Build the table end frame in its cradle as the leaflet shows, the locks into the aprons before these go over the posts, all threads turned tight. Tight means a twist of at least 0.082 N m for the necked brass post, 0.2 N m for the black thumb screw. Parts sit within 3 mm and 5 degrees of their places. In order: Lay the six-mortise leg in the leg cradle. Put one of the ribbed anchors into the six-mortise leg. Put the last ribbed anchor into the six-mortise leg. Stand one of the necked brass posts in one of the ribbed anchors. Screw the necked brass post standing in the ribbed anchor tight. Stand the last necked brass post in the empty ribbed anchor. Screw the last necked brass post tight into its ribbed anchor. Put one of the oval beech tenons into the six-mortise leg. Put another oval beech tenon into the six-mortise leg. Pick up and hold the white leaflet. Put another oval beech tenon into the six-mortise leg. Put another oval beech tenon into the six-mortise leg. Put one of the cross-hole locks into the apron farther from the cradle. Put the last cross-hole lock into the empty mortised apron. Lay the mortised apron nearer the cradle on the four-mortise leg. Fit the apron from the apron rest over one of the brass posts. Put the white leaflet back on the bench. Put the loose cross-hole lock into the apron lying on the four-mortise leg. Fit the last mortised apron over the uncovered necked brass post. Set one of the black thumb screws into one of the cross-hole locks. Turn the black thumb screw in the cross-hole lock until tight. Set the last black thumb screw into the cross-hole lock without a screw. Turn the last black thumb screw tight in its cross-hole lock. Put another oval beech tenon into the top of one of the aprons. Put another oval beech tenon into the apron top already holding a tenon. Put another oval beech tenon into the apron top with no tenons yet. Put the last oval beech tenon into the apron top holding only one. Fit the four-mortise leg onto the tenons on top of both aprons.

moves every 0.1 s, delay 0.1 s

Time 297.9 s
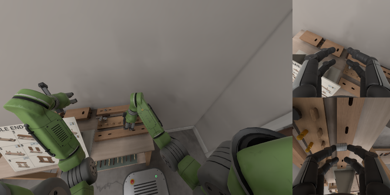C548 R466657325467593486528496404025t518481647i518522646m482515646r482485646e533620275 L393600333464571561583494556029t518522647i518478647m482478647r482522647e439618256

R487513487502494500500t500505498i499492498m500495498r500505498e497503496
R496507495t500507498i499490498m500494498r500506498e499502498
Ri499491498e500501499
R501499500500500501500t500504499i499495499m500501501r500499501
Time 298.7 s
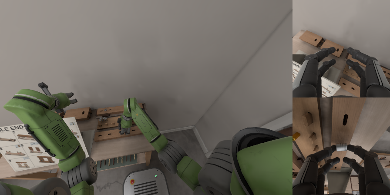C548 R461662321468594485536498407024t518482647i518522646m482512645r482488645e531621274 L393600333464571561583494556029t518522647i518478647m482478647r482522647e439618256

R502507500i499497500m500503501r500497501
R501509500499500501500t500502499i499497499
R501509500i499497499r500498500
R501507500499500501500i499498499m500501500
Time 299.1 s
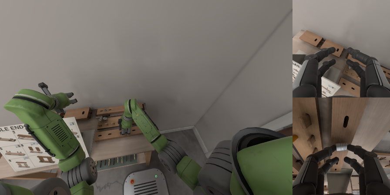C548 R461665321467593484536497407025t518481647i518522647m482514646r482486646e531622274 L393600333464571561583494556029t518522647i518478647m482478647r482522647e439618256

R501505500i499498499m500501500
hold
Ri499495499m500499500r500501500
Rt500503499i499492498m500497499r500503499
Ri499492498m500496499r500504499
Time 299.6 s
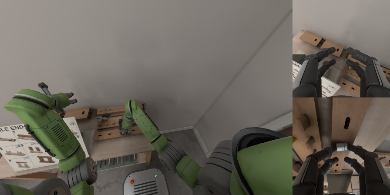C548 R461667321467593484536497407025t518482646i518523647m482515646r482485646e531623274 L393600333464571561583494556029t518522647i518478647m482478647r482522647e439618256

Rt500502500i500496499m500498500r500502500
Rt500501500i500499500m500502500r500498500
Rt500499500i500502500m500504501r500496501
Rt500498500i500502500m500504501r500496501
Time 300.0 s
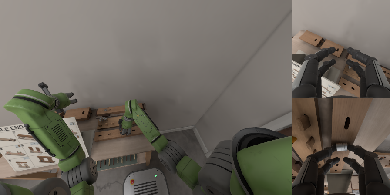C548 R461667321467593484536497407025t518482646i518523647m482513646r482487645e531623274 L393600333464571561583494556029t518522647i518478647m482478647r482522647e439618256

Rt500497500i500502500m500504501r500496501
Rt500496500i500503500m500504500r500496500
Rt500493501i500505500m500508500r500493500
Rt500492501i500506500m500507500r500493500
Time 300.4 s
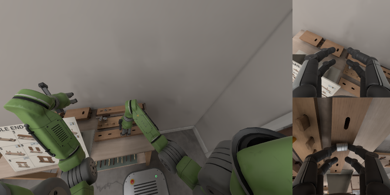C548 R461667321467593484536497407028t518481646i518525647m482517647r482482646e531623274 L393600333464571561583494556029t518522647i518478647m482478647r482522647e439618256

Rt501492501
Rt501493501i500500499m500503500
R501499499t501494501i500497499
R501494499t500496501i500495500
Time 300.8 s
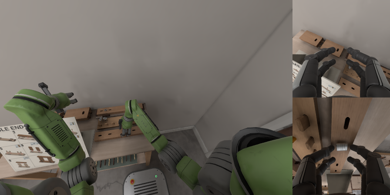C548 R461667321467593484536497407039t518475646i518530647m482524647r482476646e531623274 L393600333464571561583494556029t518522647i518478647m482478647r482522647e439618256

R501487499t500502500
R501481499t500504500
R501480499
R501487499
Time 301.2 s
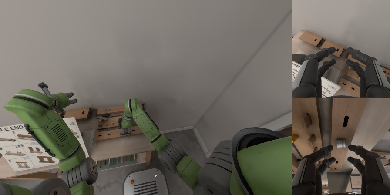C548 R461663321467593484536497407036t519473647i518526647m482525647r482475646e531621274 L393600333464571561583494556029t518522647i518478647m482478647r482522647e439618256

hold
hold
R499496500503491502500t500501500i500499500m500499500r500501500
R499493500508480504500
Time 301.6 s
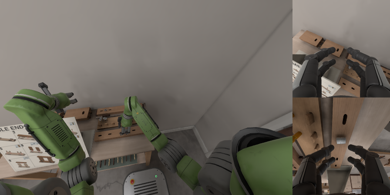C548 R461660321467593484536497407034t519475647i518525647m482525647r482475646e531620274 L393600333464571561583494556029t518522647i518478647m482478647r482522647e439618256

R499493499512468505500
R501495497515460504500
R502494496515456503500
R504493496515455502500
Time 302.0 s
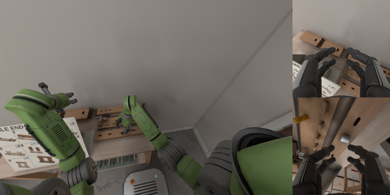C548 R461657321468593485569512429033t519476647i518524647m482524646r482476646e530618274 L393600333464571561583494556029t518522647i518478647m482478647r482522647e439618256

R503493496513455502500
R502494495512455500500
R506490492512457493500
R511487489512461486500e489478496 Le500501500
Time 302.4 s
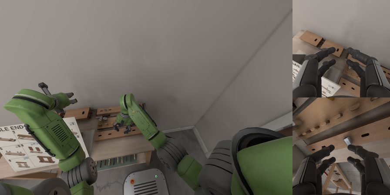C548 R462655320476596484597523488032t519476647i518524647m482524646r482476646e529613275 L393600333464571561583494556029t518522647i518478647m482478647r482522647e439618256

R512486488510471485500
R510489489507481487500e493487495
R507494493504491492500
hold
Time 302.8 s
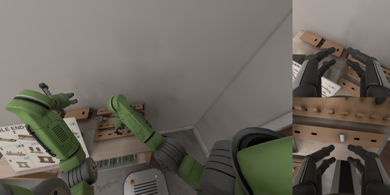C548 R467651316499600493595503532032t519476647i518524647m482524646r482476646e526606273 L394601333464571561583494556029t518522647i518478647m482478647r482522647e439619256

R502500500500500499500
hold
Rr500499500
Rt500493502i500507502m500507502r500492502
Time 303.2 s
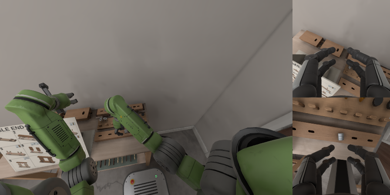C548 R467650315502600494594500535032t519476647i518524647m482524646r482476646e525605272 L393601333464571561583494556029t518522647i518478647m482478647r482522647e439619256

R501499498t500478504i500523504m500523504r500477504
Rt500463503i500535503m500537503r500463503
Rt500459498i500542498m500538499r500462499
Rm500529496r500472497
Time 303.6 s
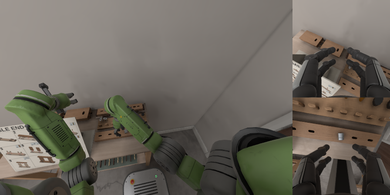C548 R468650315502600494594500535072t519455651i518544651m482544651r482456650e525605272 L394601333464571561583494556029t518522647i518478647m482478647r482522647e439619256

Rt500486496i500517496m500517496r500483496
Rt500495498
hold
hold
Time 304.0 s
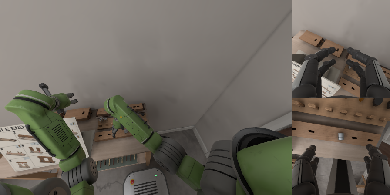C548 R468650315502600494594500535126t519427647i518573647m482573647r482428647e525605272 L393601333464571561583494556029t518522647i518478647m482478647r482522647e439619256

R501509500t500505500i500498500m500498500r500503500
R500519500t500514500i500492500m500492500r500509500
R501525499i500489500m500488500r500512500
R501522499t500510500i500490500m500489500r500511500
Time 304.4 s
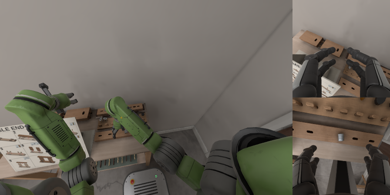C548 R467654316503600494594500535122t519432647i518570647m482570647r482430647e525608272 L393601333464571561583494556029t518522647i518478647m482478647r482522647e439619256

R502514499t500506500i500490500m500490500r500511500
Ri500490500m500489500r500511500
Rt500504500i500490500m500489500r500511500
Rt500505500i500490500m500490500r500511500
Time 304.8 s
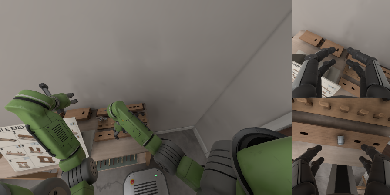C548 R468660315503600494594500535098t519443647i518557647m482556647r482445647e525612272 L394601333464571561583494556029t518522647i518478647m482478647r482522647e439619256

Rt500507500i500490499m500489497r500511495
Rt500508500i500490495m500489493r500512491
R501500499t500508500i500489491m500488488r500512486
Rt500508496i500487485m500488486r500511488
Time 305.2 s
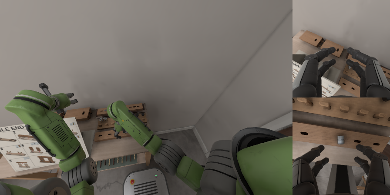C548 R468660315502600494594500535078t519451647i518544646m482542644r482460643e525612272 L393601333464571561583494556029t518522647i518478647m482478647r482522647e439619256

Rt500508493i500489488m500489490r500511492
Rt500508490i500490492m500490495r500509497
Rt500511487i500492497m500498498r500503499
Rt500511490i500497499m500496499r500503499
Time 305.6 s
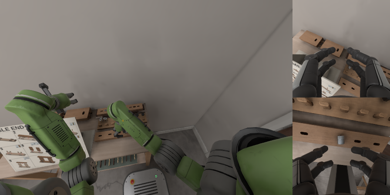C548 R467660315502600494594500535052t519461640i518530631m482528631r482473631e526612272 L393601333464571561583494556029t518522647i518478647m482478647r482522647e439619256

Rt500509494i500497500r500502500
Rt500506498i500498500m500497500
Rt500496503i500495499m500497499r500504499
Rt500502500i500499500m500499500r500501500
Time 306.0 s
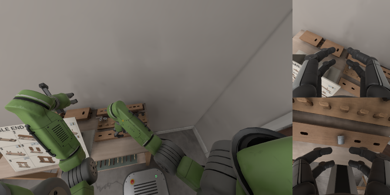C548 R468660315502600494594500535036t519473630i518525631m482525630r482476631e526612272 L393601333464571561583494556029t518522647i518478647m482478647r482522647e439619256

R501503499t500503499i500497499m500497499r500504499
R501508499500501500500t500503499i500501501m500501501r500498501
R500513499t500502500m500501501
R500517499499501500500
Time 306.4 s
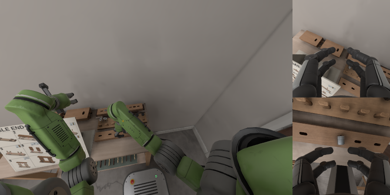C548 R467662315502600494594500534031t519475631i518522630m482523630r482478630e526613272 L393601333464571561583494556029t518522647i518478647m482478647r482522647e439619256

R500519499i500501500r500499500
R501519499
R501515499
R502510499
